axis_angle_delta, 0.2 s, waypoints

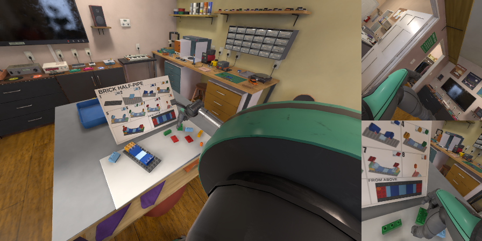R 455 -540 63, 27 21 -94, 59 -81 -1, 41, tips 15 9 125, 15 85 126, 6 44 74, -10 41 66, -21 39 59. L 281 449 426, 84 -54 -2, -53 -82 -22, 96, tips 15 12 123, 21 -106 124, 4 -106 125, -13 -107 122, -28 -104 102. Base. Head -51 36. Camera 77 -68 554, 48 -63 -62, -78 -63 4

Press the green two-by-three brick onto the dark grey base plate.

right position: -0.6 -1.9 -0.3; rotation: -0.15 0.19 0.97 2.1; thumb: 0.0 -0.1 0.0; index: 0.0 0.0 0.0; middle: 0.0 0.0 0.0; ring: 0.0 0.0 0.0; little: 0.0 0.0 0.0
left position: 0.0 0.0 0.0
base: 0.0 0.0 0.0
